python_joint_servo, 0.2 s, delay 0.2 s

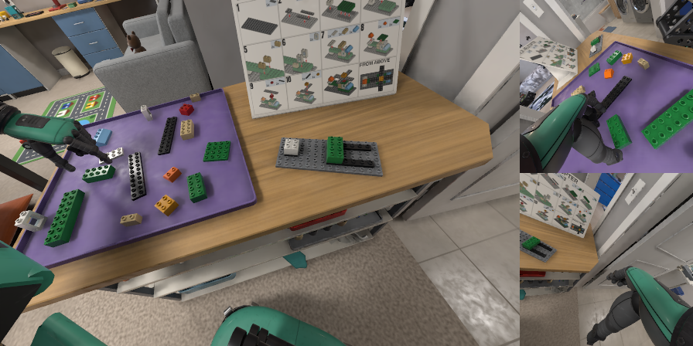R joints 91 86 -15 131 -80 106 -136, 390 -303 278, 0 0 -100, 100 -1 0, 96, tips 15 -12 123, 21 106 124, 4 106 125, -13 107 122, -28 104 102. L joints 85 113 -73 87 138 -83 -90, 352 567 52, -1 -1 -100, -49 87 0, 53, tips 15 0 124, 15 -93 125, 6 -44 74, -10 -41 66, -21 -39 60. Torso joints 89. Base. Camera 232 32 349, 53 30 -79, 34 -93 -13
right.servo_j([1.592, 1.505, -0.265, 2.279, -1.403, 1.854, -2.372])
right.gripper.move(0.096)
right.move_thumb(0.015, -0.012, 0.123)
right.move_index(0.021, 0.106, 0.124)
right.move_middle(0.004, 0.106, 0.125)
right.move_ring(-0.013, 0.107, 0.122)
right.move_little(-0.028, 0.104, 0.102)
left.servo_j([1.478, 1.976, -1.272, 1.517, 2.403, -1.450, -1.571])
left.gripper.move(0.053)
left.move_thumb(0.015, 0.000, 0.124)
left.move_index(0.015, -0.093, 0.125)
left.move_middle(0.006, -0.044, 0.074)
left.move_ring(-0.010, -0.041, 0.066)
left.move_little(-0.021, -0.039, 0.060)
torso.move(0.089)
base.move(0.000, 0.000, 0.000)

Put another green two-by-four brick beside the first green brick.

right.servo_j([1.593, 1.503, -0.266, 2.279, -1.404, 1.855, -2.372])
left.servo_j([1.478, 1.994, -1.306, 1.546, 2.402, -1.404, -1.588])
left.move_thumb(0.015, -0.001, 0.124)
left.move_ring(-0.010, -0.041, 0.065)
left.move_little(-0.022, -0.039, 0.059)
